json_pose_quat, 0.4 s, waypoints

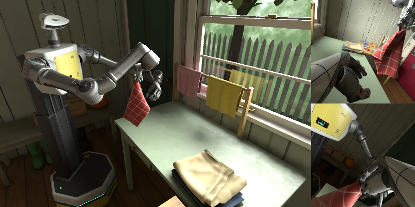R 592 10 1186, -20 24 -95, -65 69 31, 0, tips 19 52 132, 28 59 137, 5 42 130, -11 46 128. L 607 192 987, -49 -66 -57, -78 63 -5, 34, tips 15 -27 134, 25 -76 135, 6 -78 135, -11 -78 131. Base. Camera 977 -1031 1598, -22 86 -46, 97 24 -2
{"right": {"position": [0.592, 0.010, 1.186], "rotation": [0.052, 0.362, -0.919, -0.149], "gripper": 0.000, "thumb": [0.019, 0.052, 0.132], "index": [0.028, 0.059, 0.137], "middle": [0.005, 0.042, 0.130], "ring": [-0.011, 0.046, 0.128]}, "left": {"position": [0.607, 0.192, 0.987], "rotation": [0.410, 0.371, -0.803, 0.222], "gripper": 0.034, "thumb": [0.015, -0.027, 0.134], "index": [0.025, -0.076, 0.135], "middle": [0.006, -0.078, 0.135], "ring": [-0.011, -0.078, 0.131]}, "base": [0.000, 0.000, 0.000]}

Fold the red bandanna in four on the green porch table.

{"right": {"position": [0.588, 0.002, 1.187], "rotation": [0.059, 0.422, -0.895, -0.133], "thumb": [0.023, 0.085, 0.112], "index": [0.018, 0.030, 0.123], "middle": [0.005, 0.039, 0.128]}, "left": {"position": [0.625, 0.161, 0.987], "rotation": [0.437, 0.360, -0.796, 0.217], "gripper": 0.036, "thumb": [0.015, -0.025, 0.134], "index": [0.025, -0.077, 0.135], "middle": [0.006, -0.076, 0.135], "ring": [-0.011, -0.077, 0.131]}}
